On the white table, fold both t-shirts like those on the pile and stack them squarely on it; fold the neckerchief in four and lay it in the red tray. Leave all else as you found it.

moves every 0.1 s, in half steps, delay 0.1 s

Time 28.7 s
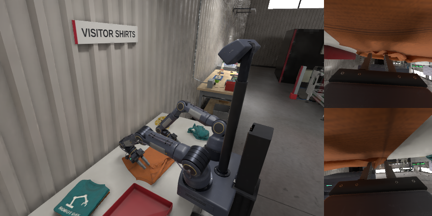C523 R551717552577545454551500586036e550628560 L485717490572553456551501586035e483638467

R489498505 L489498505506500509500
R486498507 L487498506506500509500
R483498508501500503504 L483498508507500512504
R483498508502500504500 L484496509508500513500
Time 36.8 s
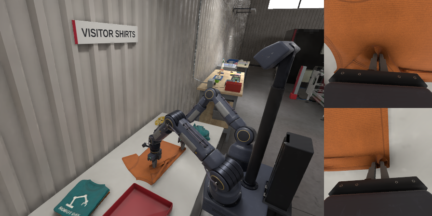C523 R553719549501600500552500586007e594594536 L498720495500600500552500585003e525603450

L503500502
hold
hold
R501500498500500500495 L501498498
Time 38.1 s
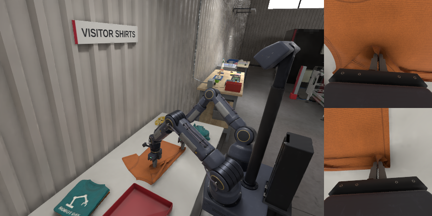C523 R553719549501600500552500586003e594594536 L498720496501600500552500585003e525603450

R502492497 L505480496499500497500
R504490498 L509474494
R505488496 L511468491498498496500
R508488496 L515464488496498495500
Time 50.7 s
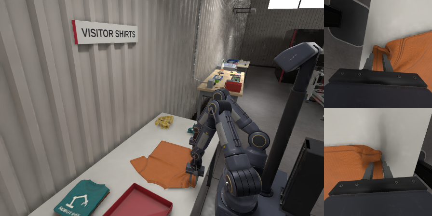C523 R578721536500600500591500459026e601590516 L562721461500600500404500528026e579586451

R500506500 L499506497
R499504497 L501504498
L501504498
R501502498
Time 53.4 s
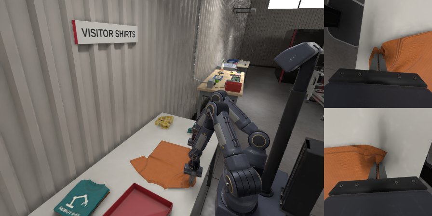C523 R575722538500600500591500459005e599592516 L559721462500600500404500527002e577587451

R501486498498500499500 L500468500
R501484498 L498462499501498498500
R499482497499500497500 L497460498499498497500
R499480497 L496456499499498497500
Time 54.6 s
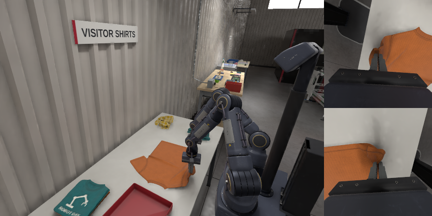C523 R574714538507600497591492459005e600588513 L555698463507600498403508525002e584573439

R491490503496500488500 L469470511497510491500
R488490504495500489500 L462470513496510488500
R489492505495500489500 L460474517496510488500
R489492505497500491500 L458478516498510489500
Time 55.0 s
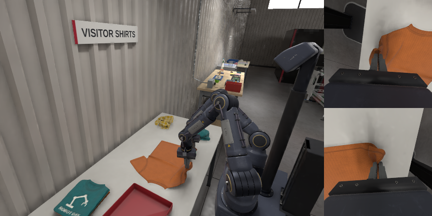C523 R572712539515599493590484459005e597590513 L548692467515599494407516532002e578574438

R488492504497500491500 L460482514497510491500
R488494504495500489500 L460486514497510491500
R488496507495500489500 L461492515495512489500
R489498505496500488500 L463496516496512488500
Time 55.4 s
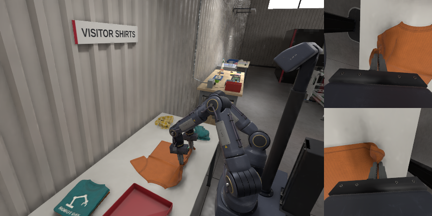C523 R569711541523597490588475460005e594594513 L539688470522597491411524538002e570578441

R489500505496500488500 L464502514495512489500
R491500503494500487500 L465506513495514489500
R492502504494500487500 L465508513495514489500
R489502505494500487500 L465510513493514488500
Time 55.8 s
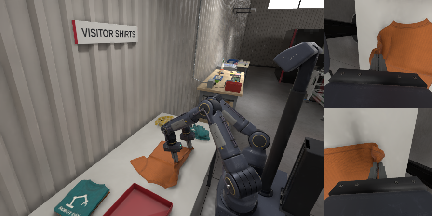C523 R567711542531594486586466461005e590601513 L531689474529595484417533545002e562586444

R489504505494500487500 L467516514493512488500
R491504503493500488500 L468518512494512491500
R493504503495500489500 L471520512496512492500
R494504501497500491500 L473520511496510492500
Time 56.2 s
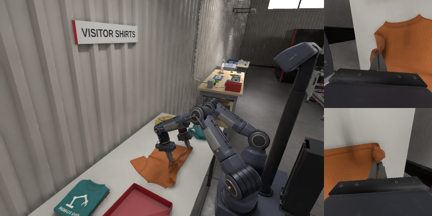C523 R565712543540590482582456463005e587609514 L524693477534591477424541551002e554597448

R494504501497500491500 L477518509497508493500
R496504502497500493500 L481516507497508493500
R497502501498500496500 L488512504498506496500
R498500499498500496500 L492510502499504497500
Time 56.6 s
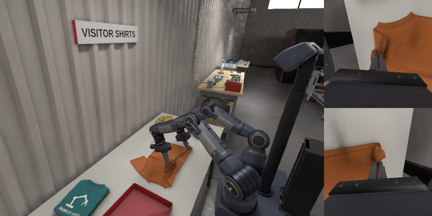C523 R563713544545587480579451464005e585614515 L519697479537589472430546554002e549607450

hold
hold
hold
hold
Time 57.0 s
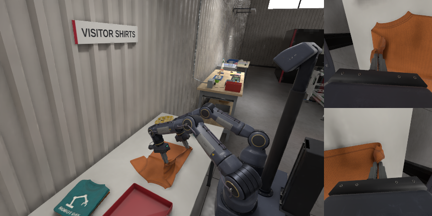C523 R563713544546586479579449465005e585616515 L518698479537588472431547555002e548608450

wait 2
R504498498 L503498495 B502500500
R508498496 L507498493 B504500500
R510498492 L510500492 B505500500
R512498489 L513500492 B507500500
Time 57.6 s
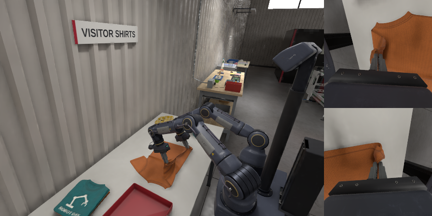C523 R563713544546586479579449465005e584614516 L518698479537588472431547555002e548607451

R515498488 L517498489 B509500500
R518500488 L516498487 B510500500
R522498486 L520498484 B511500500
R523498484 L524498482 B513500500
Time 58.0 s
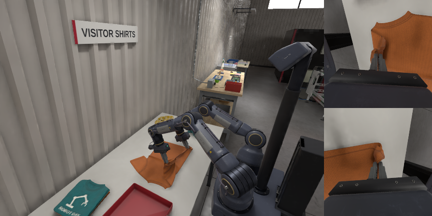C523 R563713544546586479579449465005e581611517 L518698479537588472431547555002e547603453

R524498482 L524498482 B514500500
R525498481 L524498482 B515500500
R525498481 L525498481498500499500 B515500500
R528498480 L528498480 B516500500
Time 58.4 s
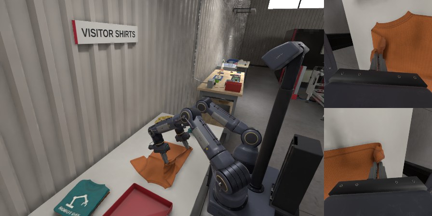C523 R563713544546586479579450464005e577606520 L518698480537588471431547555002e544598456

R529498478 L529498478 B517500500
R528498480 L528498480 B517500500
R528498480 L529498478 B517500500
R528498480 L526500479 B516500500
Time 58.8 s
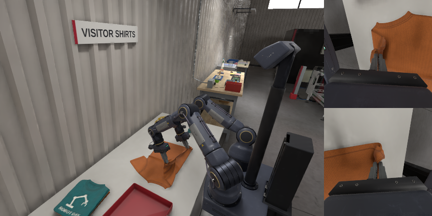C523 R563713544546586479579449465005e573602523 L518698480538588471431547555002e541594458

R526498479 L528498480 B516500500
R525498481 L527498482 B515500500
R524498482 L524498482 B515500500
R524498482 L522498481 B514500500
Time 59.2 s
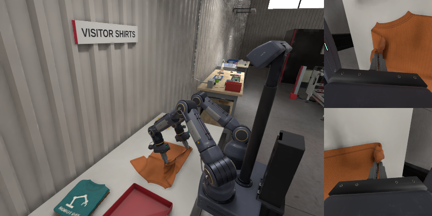C523 R563713544546586479579450465005e569598525 L518698480538588471431547555002e539590461

R523498484 L521498483 B513500500
R519498486 L520498484 B511500500
R515498488 L518498488 B509500500
R515498488 L515498488 B508500500
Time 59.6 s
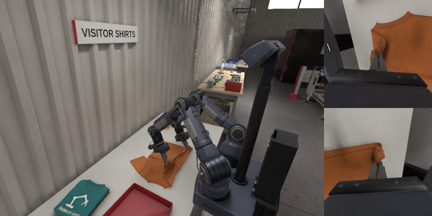C523 R563713544546586479579449465005e566596527 L518698480537588471431547555002e537587463

R514498490 L511498491 B507500500
R510498492 L507500493 B506500500
L506500494
R504498498
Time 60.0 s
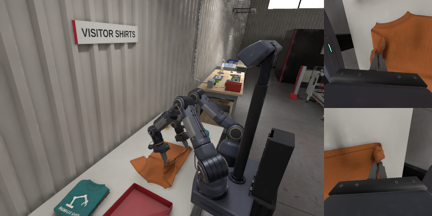C523 R563713544546586479579449465005e565595528 L518698480538588471431547555002e535587464

hold
hold
hold
hold
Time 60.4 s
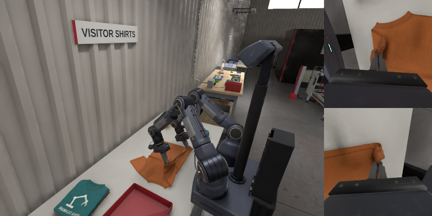C523 R563713544546586479579449465005e565595528 L518698480538588471431547555002e536587464

R501498498499500497500 L498502499498502499500
R500500500 L496506499498502496500
R496500502497500493500 L492512502496504495500
R494502501497500491500 L488516504493504493500
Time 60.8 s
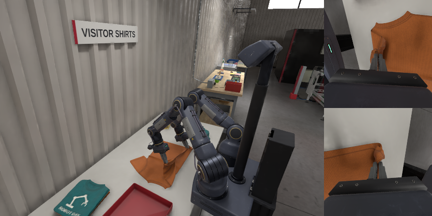C523 R563713545548585478577447465005e564596529 L517699480539587469433550555002e534589465

R494502501495500489500 L485520504491506492500
R496502502495500489500 L486522503492506490500
R496504502495500489500 L488522504494506491500
R496504502495500489500 L488524504494506491500
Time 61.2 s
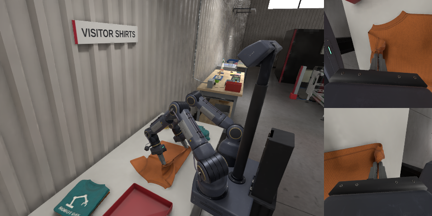C523 R561714545555580475573440467005e561602530 L514704481543582462439557554002e529598469

R496504502495500489500 L489524502493506493500
R496506502495500489500 L489524502493506493500
R496506502495500489500 L489524502493506493500
R496506502496500488500 L489526502493506493500
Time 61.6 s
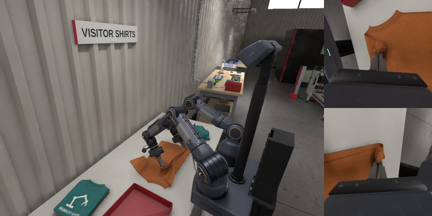C523 R560715546561574472568433470005e558608531 L511709482546577456445564554002e526608472

R496506502496500488500 L490526501494504494500
R496508502495500489500 L492526502494504494500
R497508501495500489500 L492524502494504494500
R497508501497500491500 L494522501494506494500
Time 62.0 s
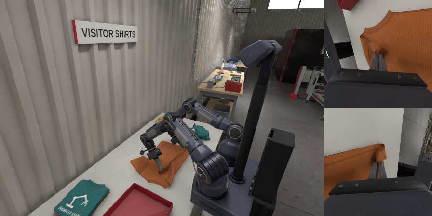C523 R559717547567568469562426472005e556616531 L509715483548573451449569552002e523618473

R499506502497500493500 L496518499
R500502500499500494500 L498512499498502499500
R501500498
hold
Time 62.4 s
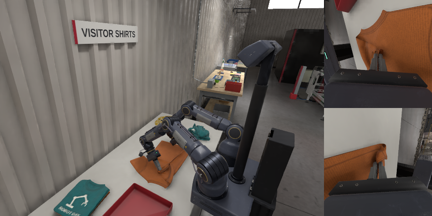C523 R559718547570564469558423473005e555620532 L508718484548571448452571552002e522623474

hold
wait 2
R501498498503500509503 L499498497506500506510
R502496501507498519506 L499498497512498511508
R502494501509498523500 L501496498516498516500
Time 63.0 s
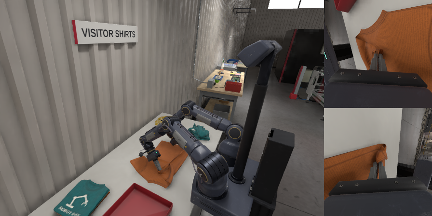C523 R559718547567568470562426472005e556616532 L508718484546574450450568554002e523619474

R499494502510500521511 L498496499516498516513
R497496501510500521500 L497496501516500516500
R496498502510500521505 L494496501516498516510
R496498502509500523500 L496496502516498516500
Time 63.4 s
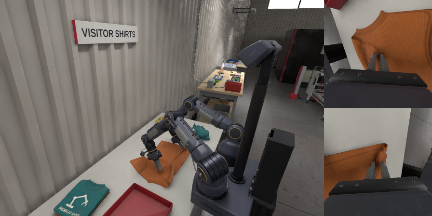C523 R558718548554581476574441467021e560606531 L507717484537585462441553561020e526609472

R496498502509500523505 L494498501516498516506
R496496502510500521500 L494498501514498514500
R493498503510500521500 L494498501514498514500
R492498504508500520500 L493498503513498513500
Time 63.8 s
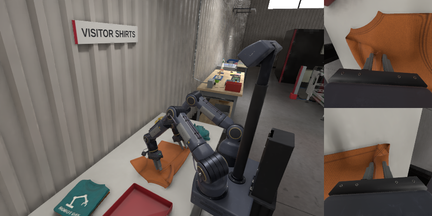C523 R557717549542589481581454464026e564598530 L506717484529591471436541565026e528602470

R489500505508500517500 L489500505511496512500
R486500510509500516500 L484500509509496511500
R483502511508500517500 L482500509511496509500
R479502513508500517500 L479500510511494509500
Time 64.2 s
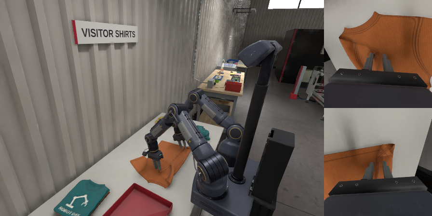C523 R555718551530594487586467462026e567595531 L503717486522595479431530566026e529599469

R479504513506500516504 L478502512509494511504
R477502513506500516500 L477502513509496511500
R478500514507500514500 L478500512509496511500
R477498513507500512500 L476498511509496508500
